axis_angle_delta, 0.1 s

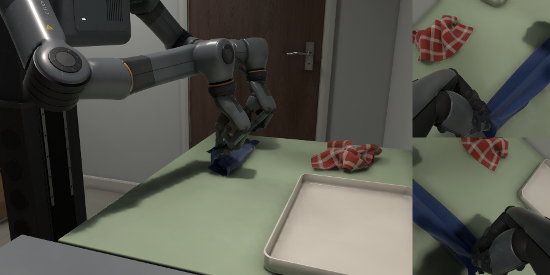R 433 22 64, -44 1 -90, 89 14 -43, 0, tips 17 39 124, 24 52 125, 6 48 125, -14 43 56. L 440 244 64, -44 1 -90, -88 20 43, 0, tips 16 -37 125, 24 -50 125, 6 -48 125, -14 -43 56. Base. Camera 730 -837 333, -35 90 -26, 93 37 0

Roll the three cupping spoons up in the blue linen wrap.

right position: 2.6 -0.3 -0.5; rotation: 0.00 1.00 0.00 8.1; thumb: 0.5 3.8 -2.1; index: -0.2 -2.3 -1.1; middle: 0.0 -1.9 -1.3; ring: 0.0 -0.1 0.1
left position: 2.7 0.0 -0.5; rotation: 0.01 1.00 -0.06 7.9; thumb: 0.7 -4.3 -2.3; index: -0.2 2.3 -1.1; middle: 0.0 1.9 -1.3; ring: 0.0 0.1 0.0
base: 0.0 0.0 0.0
